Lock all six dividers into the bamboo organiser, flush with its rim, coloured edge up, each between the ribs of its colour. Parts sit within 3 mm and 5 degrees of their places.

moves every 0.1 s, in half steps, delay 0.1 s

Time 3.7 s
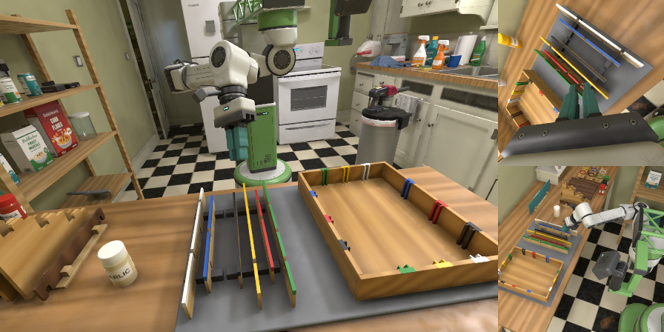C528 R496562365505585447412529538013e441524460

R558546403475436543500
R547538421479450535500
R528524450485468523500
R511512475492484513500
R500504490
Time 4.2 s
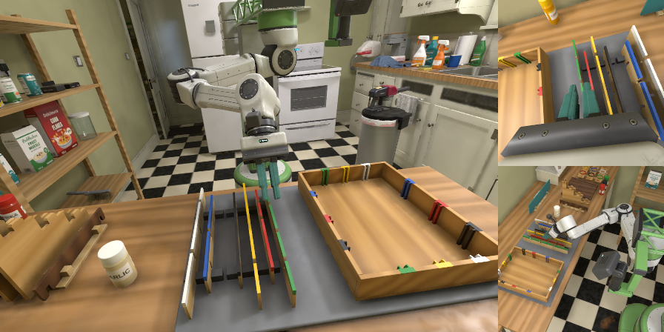C528 R510572345508576436401501490013e448527446

hold
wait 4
R498498501
hold
hold
hold
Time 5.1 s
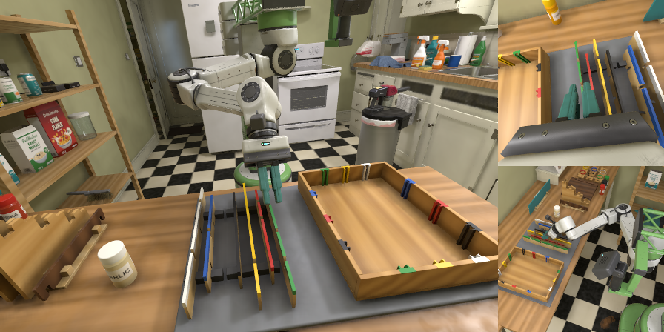C528 R509572344507576435401500489013e448527446

R502512499
R503524498
R503530498
R502530499
R500532500
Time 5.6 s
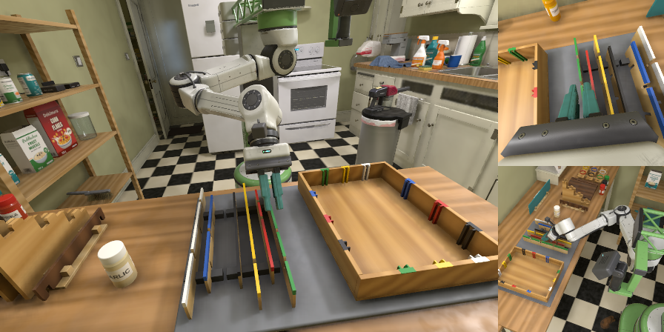C528 R510578344507576435401500489013e449531445

R500532500
R500530500
R500526500
R501520502
R501514502
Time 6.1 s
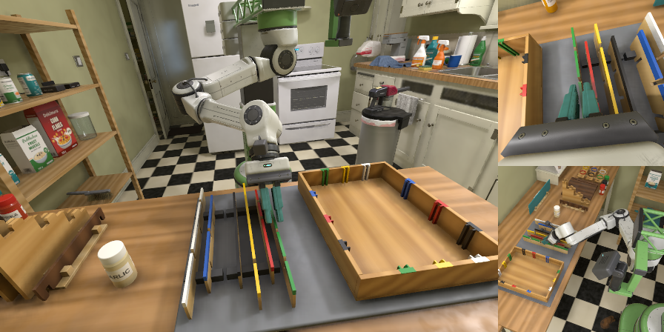C528 R510585344507576435401500489013e449536446

R500506500
hold
R500500500
R500500500498500501487
hold
hold
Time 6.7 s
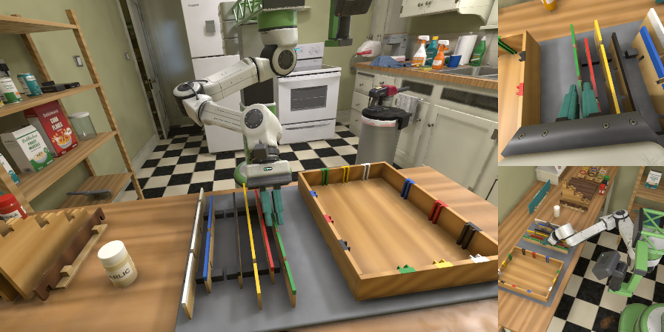C528 R510586344507575435401500489013e450537446

hold
hold
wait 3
R500490500
R500476500
R500450500
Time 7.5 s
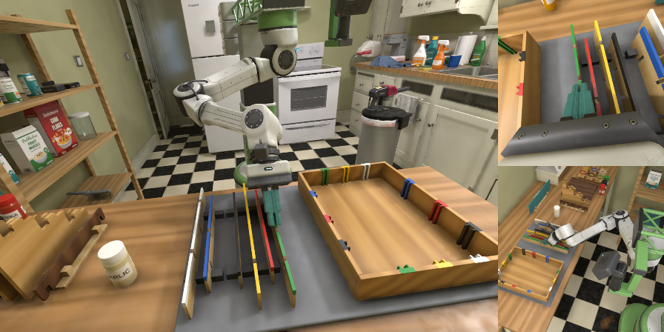C528 R510585343507575435401499489004e449536446

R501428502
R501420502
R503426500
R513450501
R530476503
